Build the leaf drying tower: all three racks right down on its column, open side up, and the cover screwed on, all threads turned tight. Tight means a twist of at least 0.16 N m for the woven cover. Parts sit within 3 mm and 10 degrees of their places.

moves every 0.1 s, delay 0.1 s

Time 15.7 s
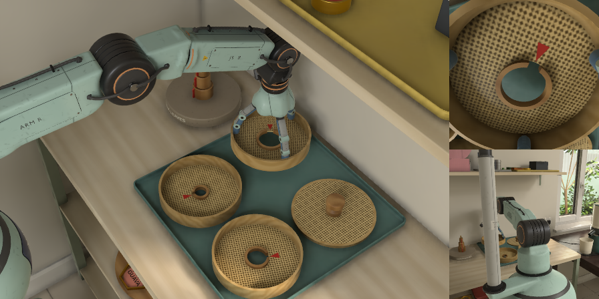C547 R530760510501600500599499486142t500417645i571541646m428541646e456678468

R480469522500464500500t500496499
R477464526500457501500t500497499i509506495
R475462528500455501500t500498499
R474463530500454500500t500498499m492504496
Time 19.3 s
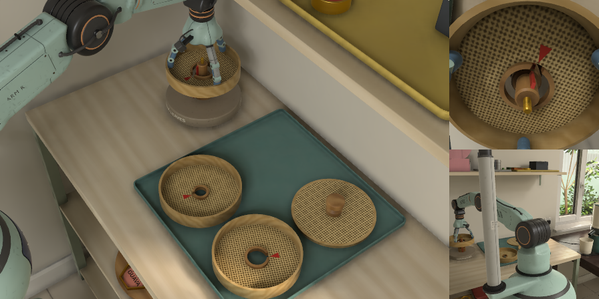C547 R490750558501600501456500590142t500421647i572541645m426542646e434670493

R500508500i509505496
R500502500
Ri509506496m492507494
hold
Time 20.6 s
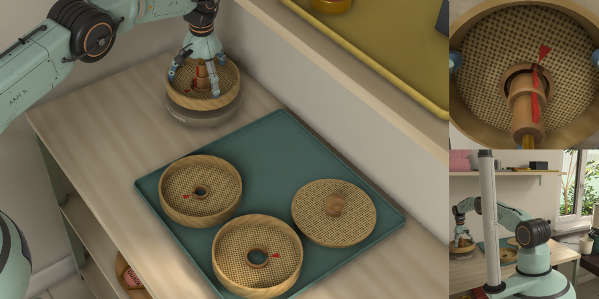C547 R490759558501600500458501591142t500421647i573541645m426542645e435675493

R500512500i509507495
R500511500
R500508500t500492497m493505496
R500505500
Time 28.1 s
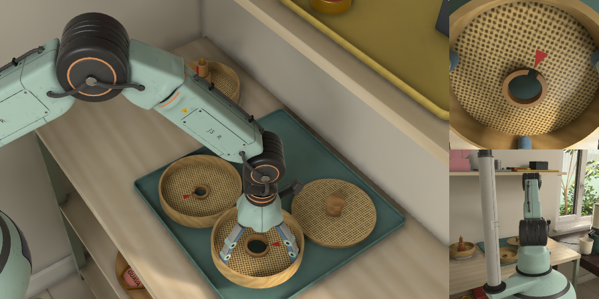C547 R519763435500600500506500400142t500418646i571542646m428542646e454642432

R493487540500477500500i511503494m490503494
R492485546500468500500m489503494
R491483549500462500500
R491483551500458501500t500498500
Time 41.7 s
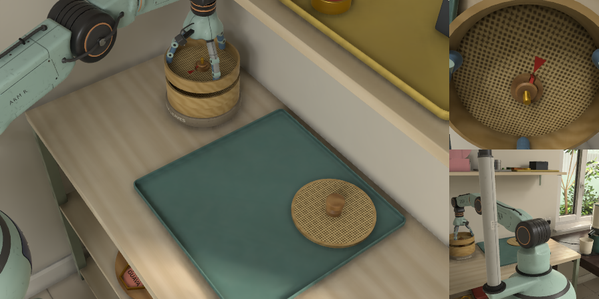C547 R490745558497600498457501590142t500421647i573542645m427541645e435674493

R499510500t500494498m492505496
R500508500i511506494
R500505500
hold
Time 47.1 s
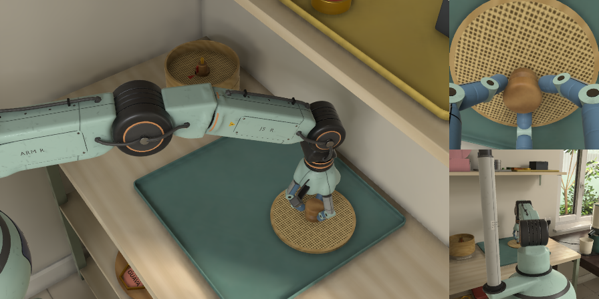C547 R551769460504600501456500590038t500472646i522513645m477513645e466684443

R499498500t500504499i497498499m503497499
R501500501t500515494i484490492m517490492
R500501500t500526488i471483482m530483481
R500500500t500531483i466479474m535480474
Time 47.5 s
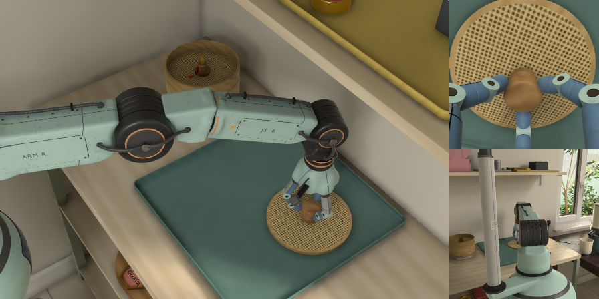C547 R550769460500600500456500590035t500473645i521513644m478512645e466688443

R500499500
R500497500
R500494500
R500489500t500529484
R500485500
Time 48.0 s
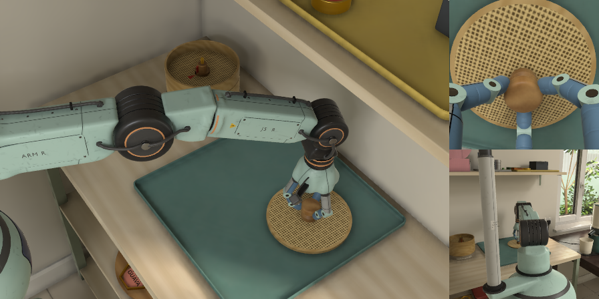C547 R550767460500600500456500590033t500475645i520513644m479512645e466687443

R500481500
R500479500
R500486500
hold
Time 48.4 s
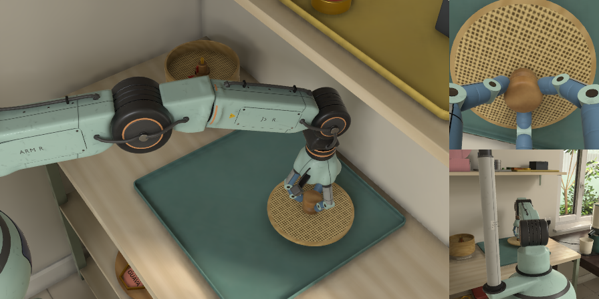C547 R550760460500600500456500590033t500475645i520513644m479512645e466682443

hold
R495495511
R489490523
R484484534
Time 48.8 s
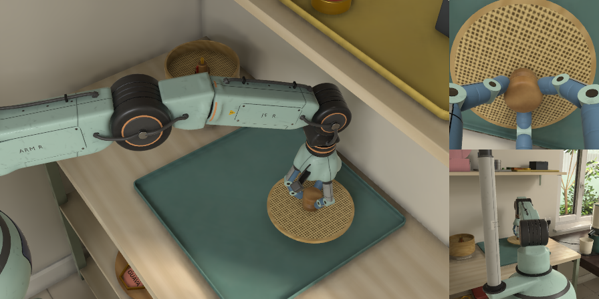C547 R549758462500600500456500590033t500475645i520512644m479512645e465680444

R481481542
R478477548
R477476551
R476476553
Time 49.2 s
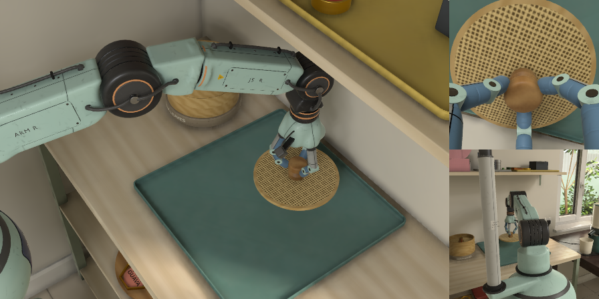C547 R541750479500600500456500590033t500475645i520513644m479512645e461668453

R476477553
R477476551500500501500
R477476551
R476478551
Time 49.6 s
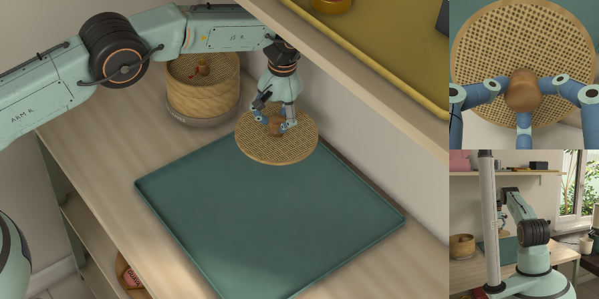C547 R531740502500600500456500590033t500475645i520513644m479512645e454663464

R473480551
R469484551i468478475m534480475
R466488550
R463494546
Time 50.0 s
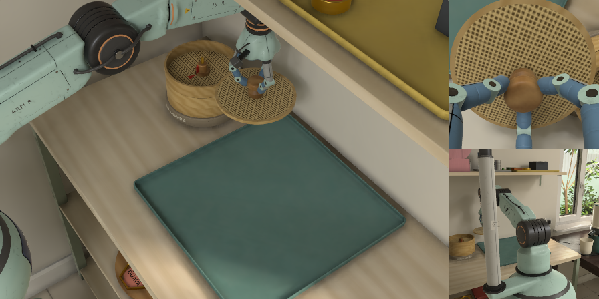C547 R519731525500600500456500590033t500475645i520512644m479512645e448665475

R459498545500500501500
R459499543
R462500540
R467501534
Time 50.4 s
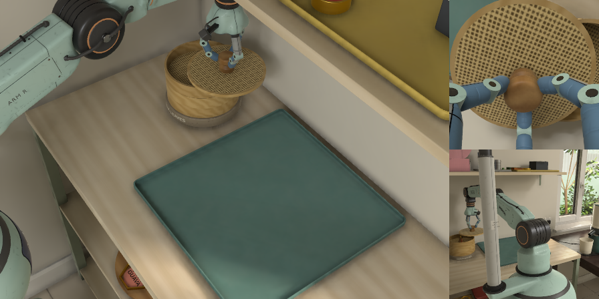C547 R502729545499600499456500590033t500474645i521512644m479512645e440665485

R473502527
R482503519
R488503513
R494503506
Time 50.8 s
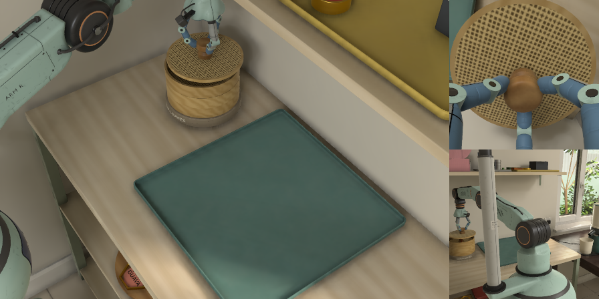C547 R491730557499600500456500590033t500474645i521512644m479512645e434667492

hold
hold
hold
R500500500
R500503500
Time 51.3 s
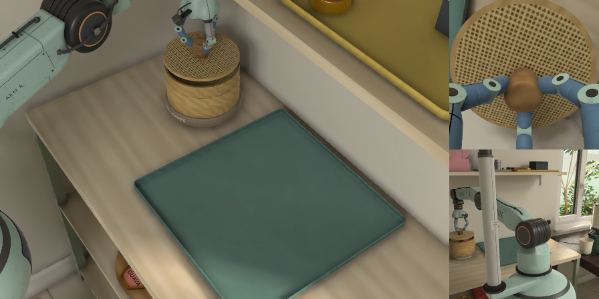C547 R489731559499600500456500590033t500474645i521512644m479512645e433668492

R501505500
R501505500
R500505500
R499505500
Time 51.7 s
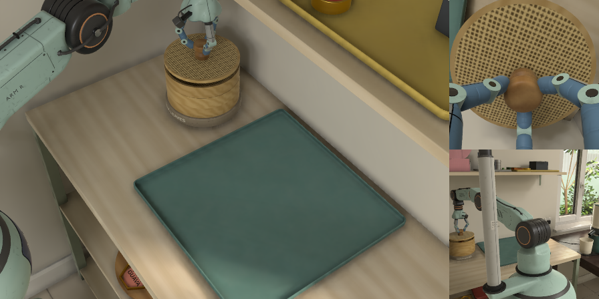C547 R489733559499600500456500590033t500474645i521512644m479512645e434669493

R500505500
R500504500
R500504500
hold
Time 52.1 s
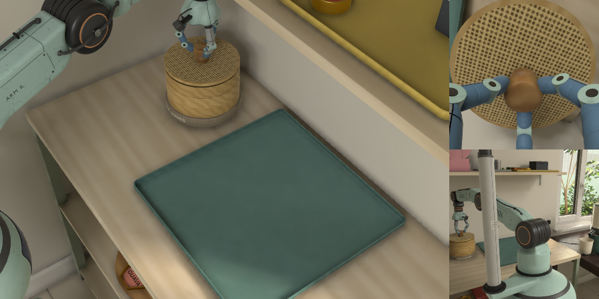C547 R489735559499600500456500590033t500474645i521512644m479512644e434668492

hold
R500502500500507501500
R500502500500518500500
R500502500499533500500
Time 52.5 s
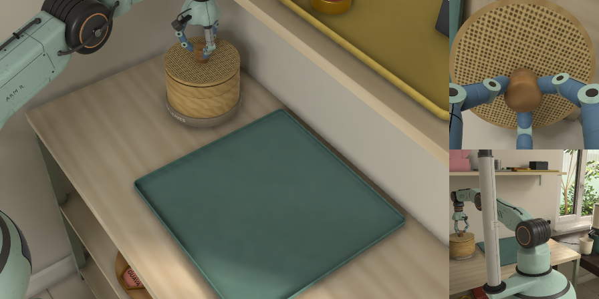C547 R489735559499600500463499593033t500474645i521512644m479513644e434668492

R501502500499547500500
R501502500500553500500
R501502499500555500500
R501502499500555500500
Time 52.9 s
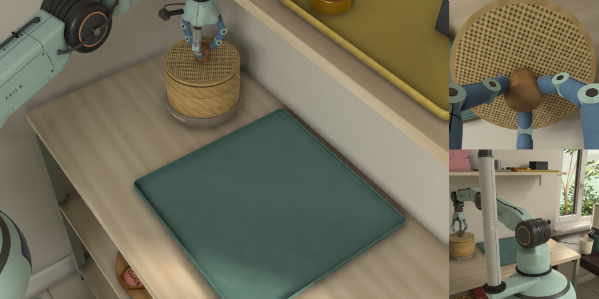C547 R490735559499600501531499595033t500474645i521512644m480513644e434668492

R501502499500554500500
R501502499500554500500i466479474m532479476
R501502499499555500500
R501502499499554500500
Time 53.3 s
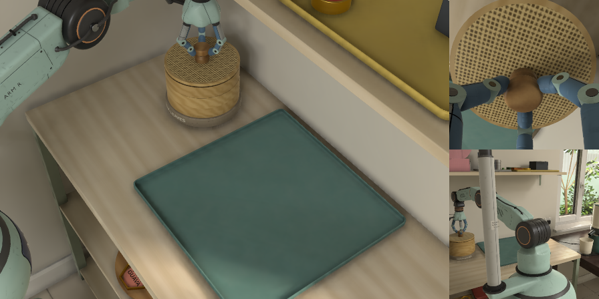C547 R490735558500600502590499544033t500474645i521511644m480513644e433665492

R500502498500556500500
R500502498500555500500
R500502498499555500500
R500502498499555500500
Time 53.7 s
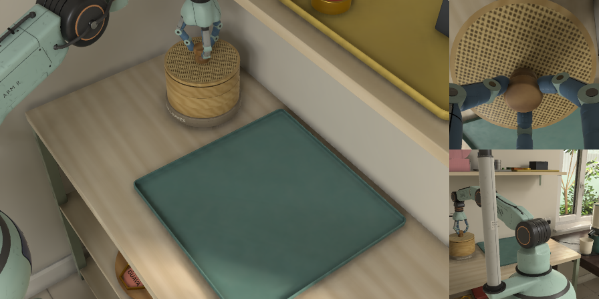C547 R490735558501600502593500464033t500474645i521511644m480513644e433663491

R500502498499555500500
R500502498499555500500
R499502499499555500500t500523488i473484482m525483484
R499502499499555500500t500508497i490494496m509494496
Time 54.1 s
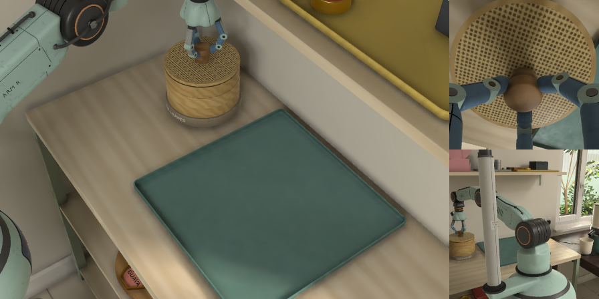C547 R490735558502600501538500407033t500474645i521511644m480512644e433663491

R499502499499553500500t500499500i501500500m499501500
R499502499499544500500t500498500i503502500m498502500
R500503499499531500500t500498500m498502500
R500502499500506500500
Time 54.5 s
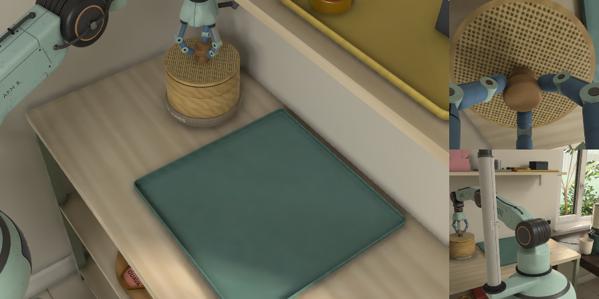C547 R489735558502600499469500405039t500470645i524512644m478514645e433664492

R500501499500482500500
R501500500500463501500
R501500500500452501500
R501500500501448500500
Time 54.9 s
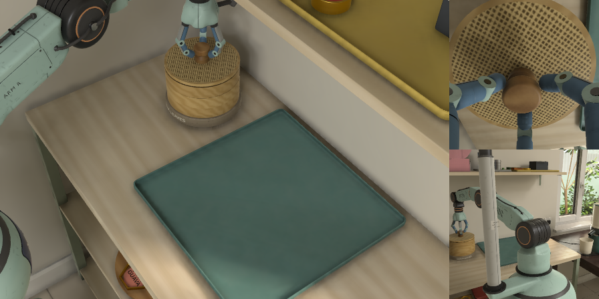C547 R489736558501600499502499400041t500469646i524513644m477514645e433665492

R500499500501447500500
R500500500500446500500t500501499
R501500501500447501500
R500500501500448501500
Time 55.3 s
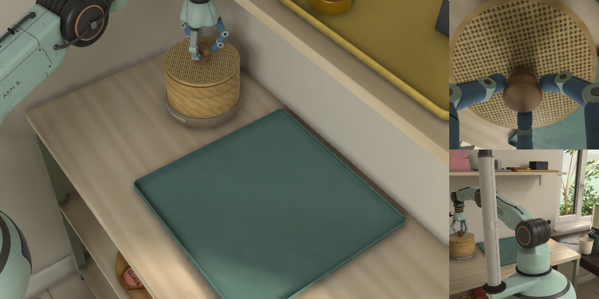C547 R490736558501600500572499431041t500470645i525513644m477514645e433664491

R500500500501447500500
R500499500501447500500
R500500500500447500500
R500501501500447500500t500501501
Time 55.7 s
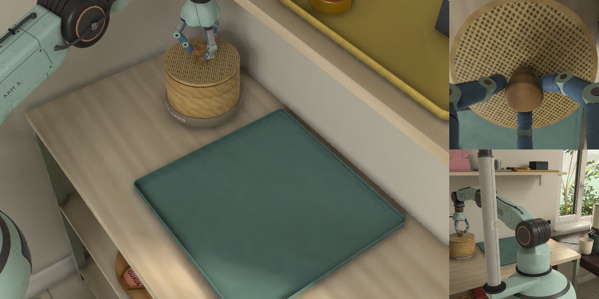C547 R490736558501600501600499504041t500470645i525513644m477514645e433664491

R500500501500447500500
R500500500500447500500
R499500500500447500500
R499500500500447501500
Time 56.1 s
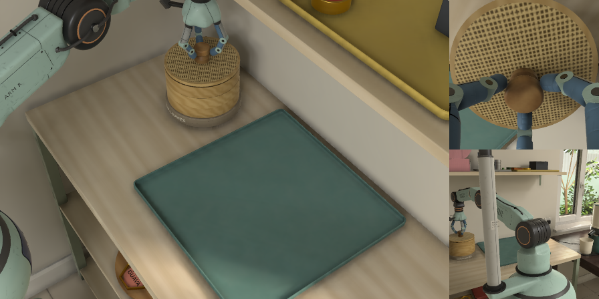C547 R490736558500600501568499574041t500471646i525514644m477514645e433665492

R500500500500446501500
R500500500501446500500
R499500500501447500500
R499500500500447500500
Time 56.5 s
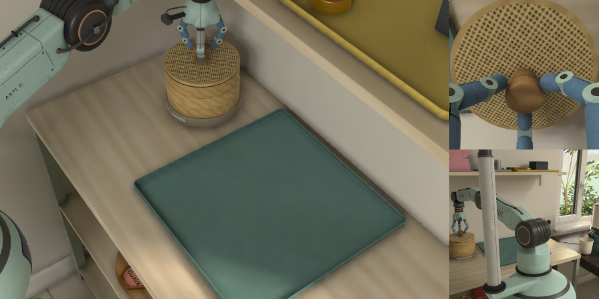C547 R489736558499600501493499600041t500471646i525513644m476515645e434666492

R500500500500448500500
R500500499501447500500
R500500499501447500500
R500500500500447500500
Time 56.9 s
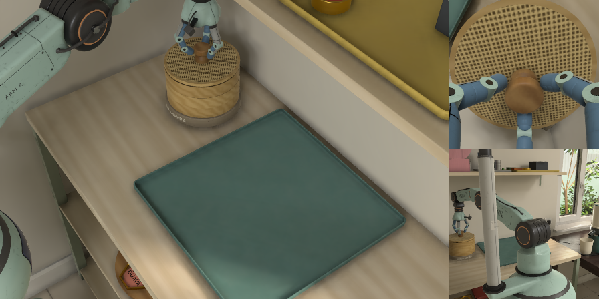C547 R489735558499600500424499565041t500471646i525513644m476515645e433666492

R500500500500447500500
R500500500501446500500
R500499500501449500500t500503501i498500502m497501501
R500500499500462500500t500509501i493497502
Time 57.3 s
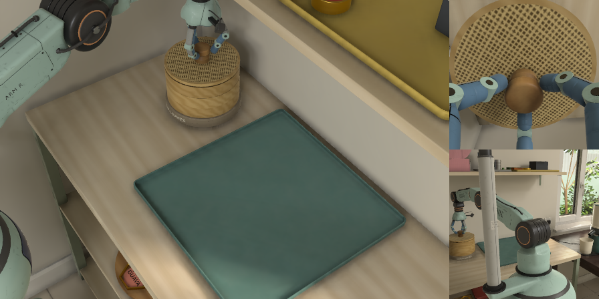C547 R489735558500600500400500491041t500471646i525513644m476515645e433667492

R500501500500475500500t500510501
R500501500500488500500t500505498i496498498m506496499
Rt500517491i481488488m523487490
R498501501t500528482i468480475m536479477
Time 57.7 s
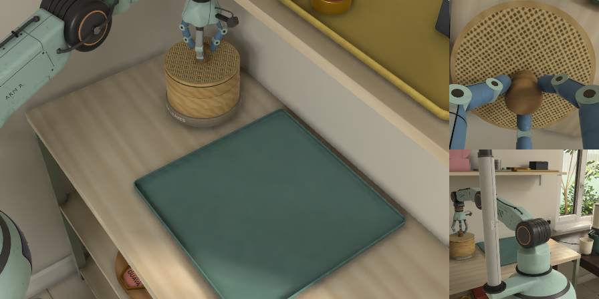C547 R490735558500600500408500461037t500475647i521513646m474515646e434667492

Rt500532480i464479472m538478473
R499500501500504500500
R498499501500523500500m536478474
R498499500500543500500t500530482i464481473
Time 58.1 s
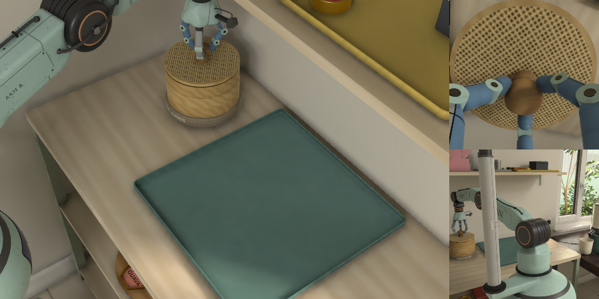C547 R490736558500600500406500466034t500476645i521510645m477515645e433667492

R499500500500553500500
R499500501500556500500
R499499501499556500500
R500499501499556500500
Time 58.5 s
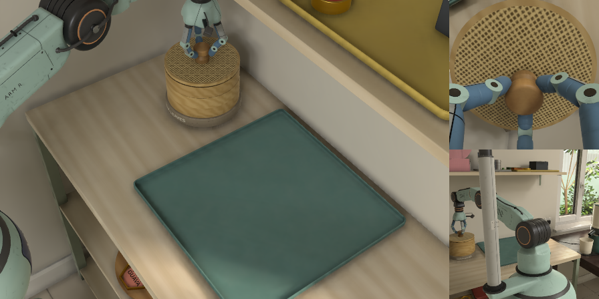C547 R489736558500600500409499541034t500476645i521510645m477515645e433666492

R500500501499555499500
R500499501500555499500
R501499501500556500500m534476474
R501499501500556500500
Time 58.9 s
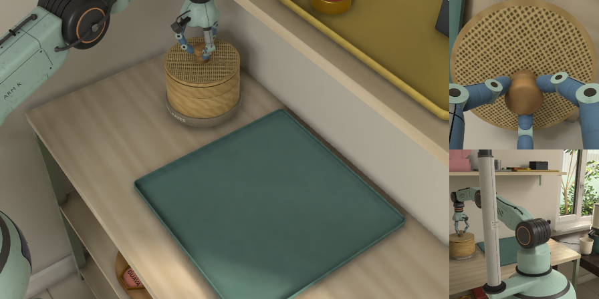C547 R489736558500600501468499595034t500476645i521510645m477515645e433665492

R501499500499555500500
R501499500499555500500
R502499500499556500500
R502499499499556500500
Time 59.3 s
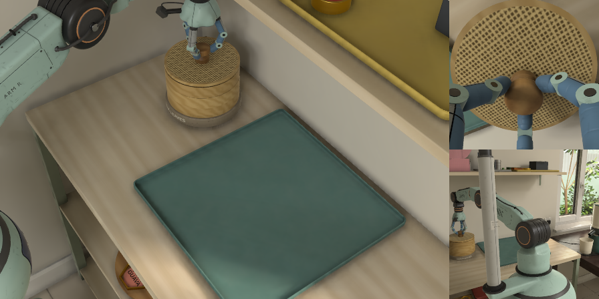C547 R489736558500600500547500588034t500476645i521510645m477514645e433665492

R502500499499556500500
R502500498499556499500
R501499498499555499500
R501499498500555500500
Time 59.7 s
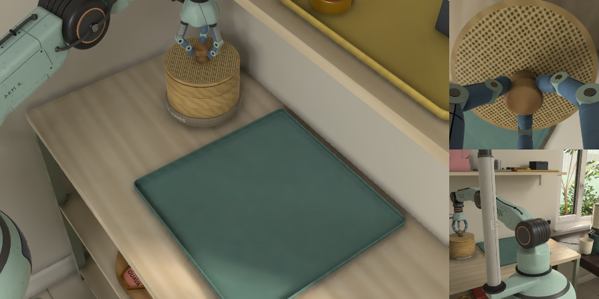C547 R489736559501600500597499525034t500476645i521510645m477514645e433666492

R501499497500555500500
R501499497499556500500i463483473m534475475
R501499497499555501500
R500499497499556501500
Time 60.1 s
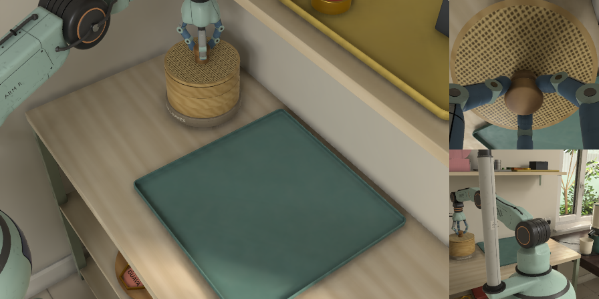C547 R489736559501600500585499447034t500476645i521510645m477514645e433666492

R500500497499556500500
R499500497499556500500t501524488i470486482m527481483
R499499498500555500500t500509497i489495496m510493496
R499499498500553500500t500499500i501501500m499501500
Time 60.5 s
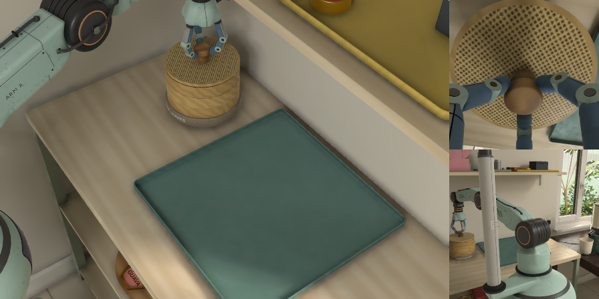C547 R490736559500600500518500402034t500475646i521510645m477514645e433667492

R498500498499544500500t500497500i502502500m498502500
R499500499499530500500t500497499i503503500m496502500
R499500500500507500500m497502500
R500500500500482500500m499500500
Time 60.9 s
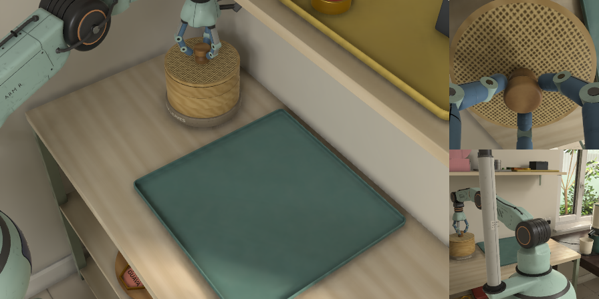C547 R489736558500600499464500407042t500471646i525512645m474516645e433666492

R500500500500463500500m501500500
R500500500501452501500
R500500500501448501500
R501500500501447500500t500499500i501501500
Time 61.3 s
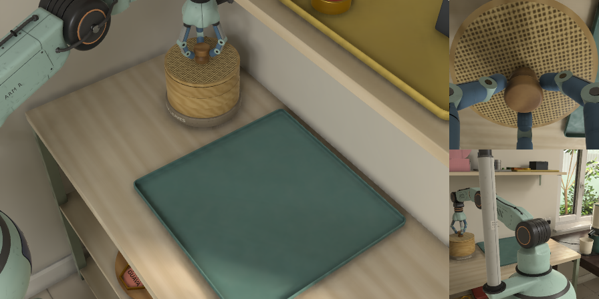C547 R489736558500600500521500402043t500470645i525513645m474516645e433666492

R500500500500447500500i502501500
R500500500500447500500t500498501i502502501m499500501
R500500500501447500500t500498501i502502501m498500501
R500500500501447500500t500498501i502502501m498500501
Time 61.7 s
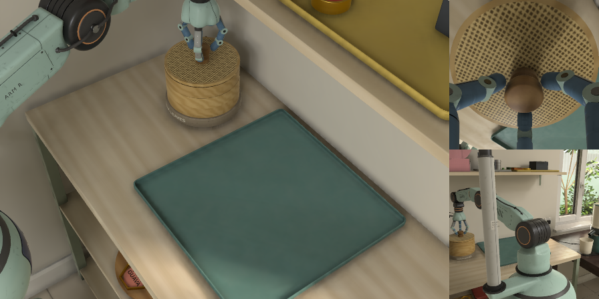C547 R489736558500600500584499446046t500469646i527514646m474516646e433666492

R500500500500446500500m498501501
R500500500500447500500i501501500
R500500500500448501500
R500499500500446501500i500501500
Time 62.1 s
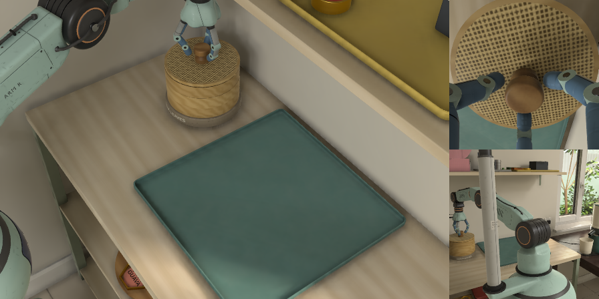C547 R489736558501600500597499523049t500467646i529516646m472517647e433665492

R500500500501446500500
R500500500501446500500
R500500499500447500500
R500500500500448500500t500499500
